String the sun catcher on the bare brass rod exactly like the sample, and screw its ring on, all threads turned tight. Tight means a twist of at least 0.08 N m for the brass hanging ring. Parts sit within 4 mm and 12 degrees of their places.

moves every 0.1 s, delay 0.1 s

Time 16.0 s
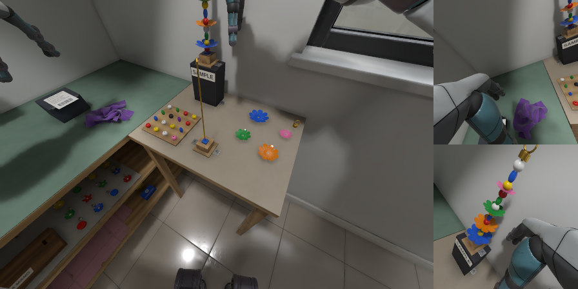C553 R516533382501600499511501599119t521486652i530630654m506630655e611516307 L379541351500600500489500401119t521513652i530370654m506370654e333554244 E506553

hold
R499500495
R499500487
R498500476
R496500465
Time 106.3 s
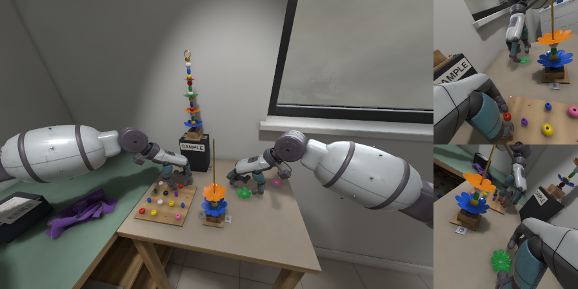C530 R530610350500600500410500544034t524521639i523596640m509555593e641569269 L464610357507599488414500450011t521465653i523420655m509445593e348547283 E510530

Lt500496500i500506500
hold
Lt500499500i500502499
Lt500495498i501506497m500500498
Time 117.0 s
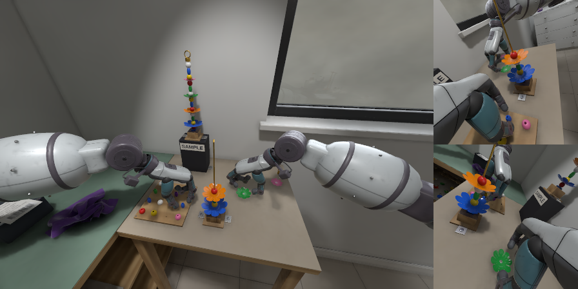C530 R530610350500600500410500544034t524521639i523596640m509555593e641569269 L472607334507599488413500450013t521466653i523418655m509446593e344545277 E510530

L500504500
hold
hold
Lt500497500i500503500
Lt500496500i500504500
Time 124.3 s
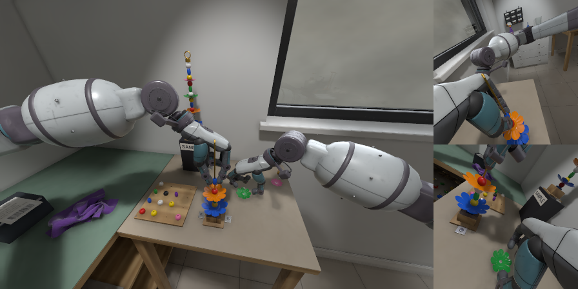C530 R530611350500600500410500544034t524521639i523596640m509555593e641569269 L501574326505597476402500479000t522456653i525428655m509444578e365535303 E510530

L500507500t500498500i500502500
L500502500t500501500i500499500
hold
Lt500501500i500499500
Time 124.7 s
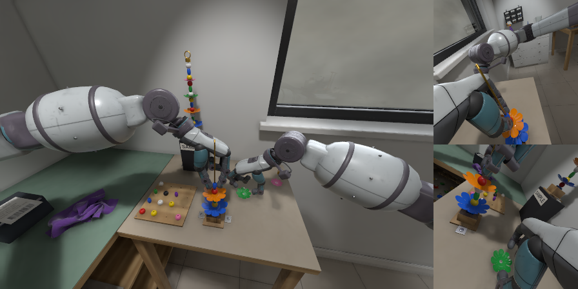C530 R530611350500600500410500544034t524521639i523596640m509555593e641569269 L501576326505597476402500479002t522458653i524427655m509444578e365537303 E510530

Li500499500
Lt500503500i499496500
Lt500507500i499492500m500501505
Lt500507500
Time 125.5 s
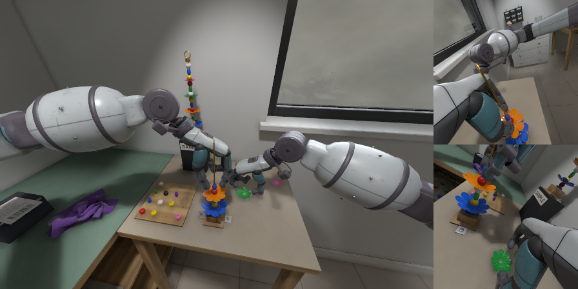C530 R530611350500600500410500544034t524521639i523596640m509555593e641569269 L501576326505597476402500479013t522465653i523418655m509445588e365537303 E510530

Lm500500503
hold
Lm500500502
Lm500500502
L499498502
L498493510
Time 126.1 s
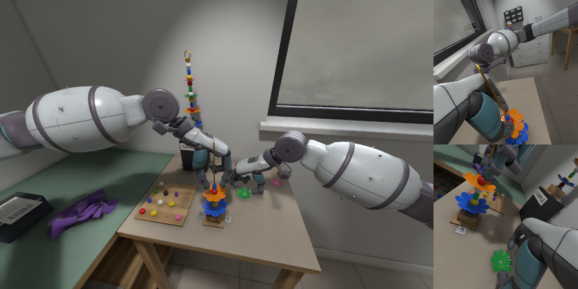C530 R530611350500600500410500544034t524521639i523596640m509555593e641569269 L501576326505597476402500479013t522466653i523418655m509445592e365537303 E510530

L495490520
L490493529500499500500e499499500
L482502530501497500500e495499495
L471516517502494501500
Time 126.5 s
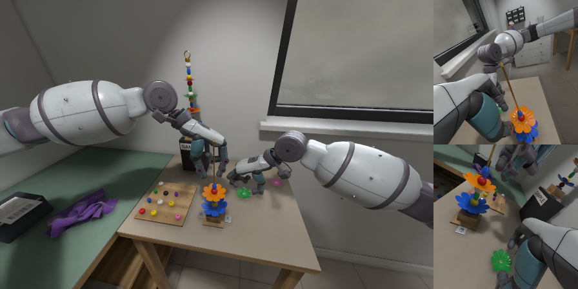C530 R530610350500600500410500544034t524521639i523596640m509555593e641569269 L497573335505597477402500478013t522466653i523418655m509445593e365536303 E510530

L463527503503491501500
L460533495504489501500
L461532495504489501500
L461532496503490502500e472505462
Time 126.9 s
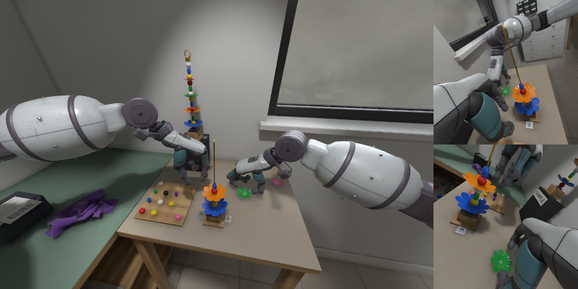C530 R530610350500600500410500544034t524521639i523596640m509555593e641569269 L482585337507598482406500465013t522466653i523418655m509445593e354540292 E510530

L462532497503490502500
L464531497503491501500
L468529496503492501500
L477525498
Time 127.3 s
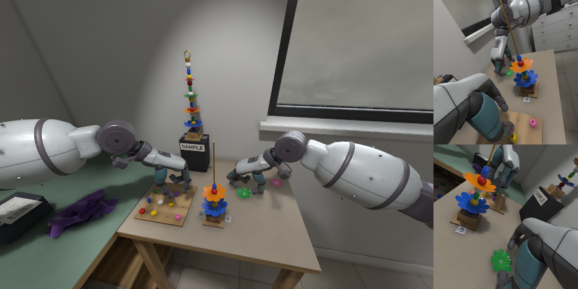C530 R530610350500600500410500544034t524521639i523596640m509555593e641569269 L464600336507599488413500451013t522466653i523418655m509445593e341543272 E510530

L487519499
L494510501
hold
hold
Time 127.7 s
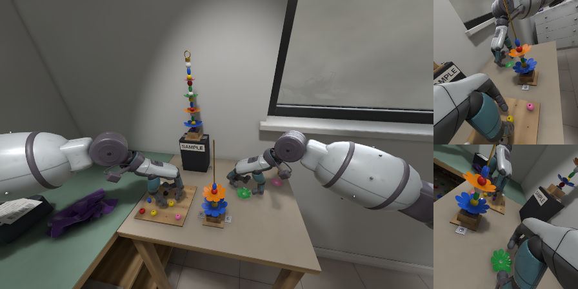C530 R530610350500600500410500544034t524521639i523596640m509555593e641569269 L461605336507599488413500450013t522466653i523418655m509445593e339544268 E510530

hold
hold
L501501500
L500503500
L500505499
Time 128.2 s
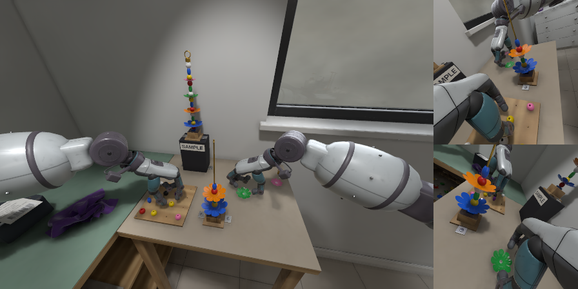C530 R530610350500600500410500544034t524521639i523596640m509555593e641569269 L461605336507599488413500450013t522466653i523418655m509445593e339544269 E510530

L500506499
L500506500
L500506500
L500506500
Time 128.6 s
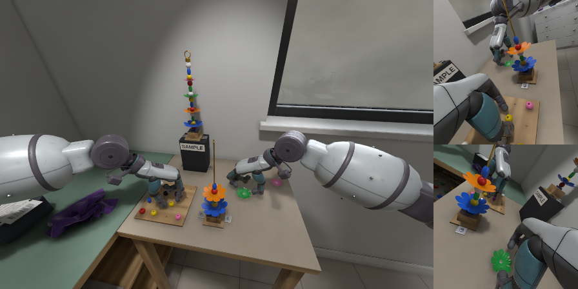C530 R530610350500600500410500544034t524521639i523596640m509555593e641569269 L461608336507599488413500450013t522466653i523418655m509445593e339545269 E510530

L500506500
L500506500
L500505500
L500500500
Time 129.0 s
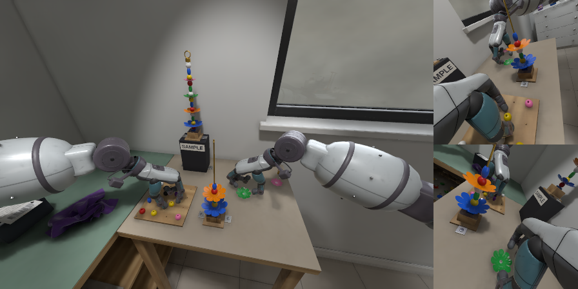C530 R530610350500600500410500544034t524521639i523596640m509555593e641569269 L461610336507599488413500450013t522466653i523418655m509445593e339546269 E510530

hold
hold
hold
hold
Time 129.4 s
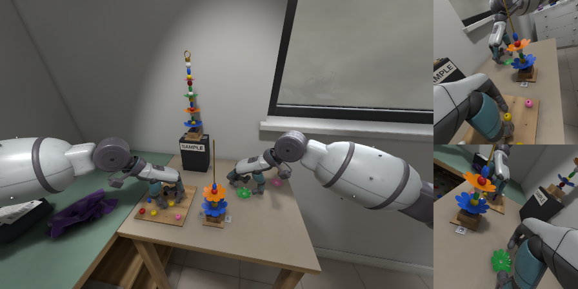C530 R530610350500600500410500544034t524521639i523596640m509555593e641569269 L461610336507599488413500450013t522465653i523418655m509445593e339546269 E510530

hold
Lt500498500i500503500
Lt500496500i500506500
Lt500496500
Lt500496500i501507500
Lt500496500i501506500
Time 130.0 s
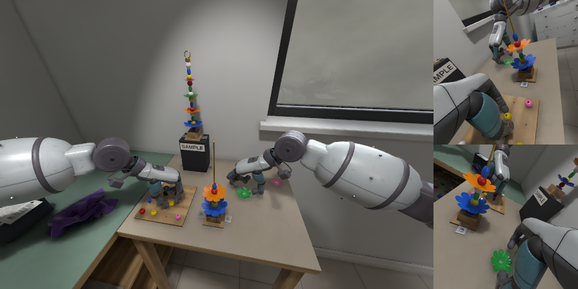C530 R530610350500600500410500544034t524521639i523596640m509555593e641569269 L461610336507599488413500450007t522462653i523424655m509445593e339546269 E510530

Lt500501500
Lt500497499i501505498m500500499
Lt500491497i501509496m500501496
Lt501486496i502512495
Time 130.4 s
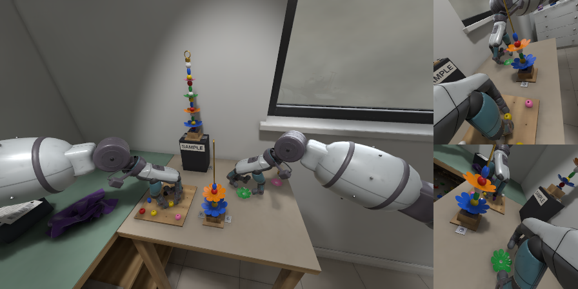C530 R530610350500600500410500544034t524521639i523596640m509555593e641569269 L461610336507599488413500450005t522462653i524427655m509445592e339546269 E510530

Li502511496m500500496
Lm500500496
Lm500500496
Lm500500496
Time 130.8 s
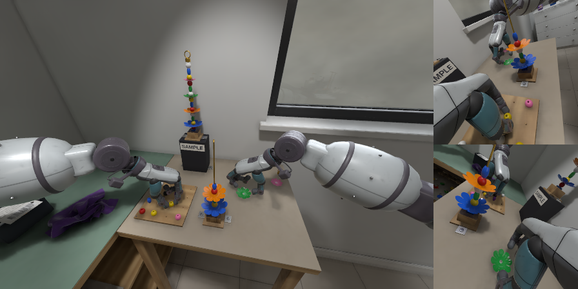C530 R530610350500600500410500544034t524521639i523596640m509555593e641569269 L461610336507599488413500450003t522460653i524428654m509446587e339546269 E510530

hold
Lm500500496
hold
Lm500500496
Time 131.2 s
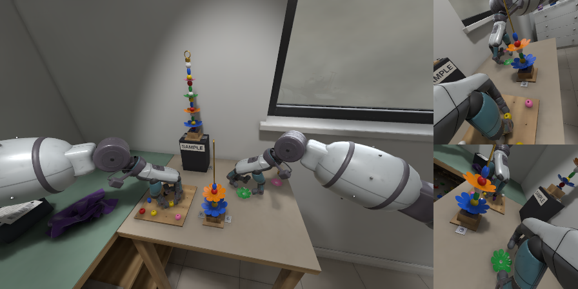C530 R530610350500600500410500544034t524521639i523596640m509555593e641569269 L461610336507599488413500450003t522460653i524427654m509446582e339546269 E510530

L500499500
L500495500m500499498
L500489500
L500482499
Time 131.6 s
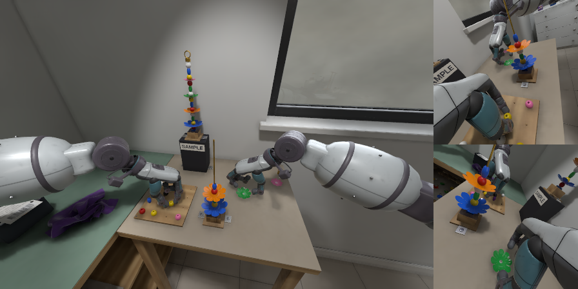C530 R530610350500600500410500544034t524521639i523596640m509555593e641569269 L461608336507599488413500450004t522460653i524427654m509445579e339546269 E510530

L502473499500501500500
L508462498500503500500
L513454497499505500500
L516452496499506500500e509488517
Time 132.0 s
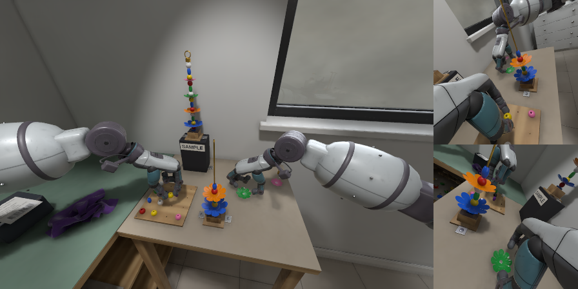C530 R530610350500600500410500544034t524521639i523596640m509555593e641569269 L463595335507599488412500453004t522460653i524427654m509445579e340544269 E510530

L516451497500507500500e511486519
L516450496500507500500e511486519
L516450496499506500500e513487521
L516451496499506500500e515486522
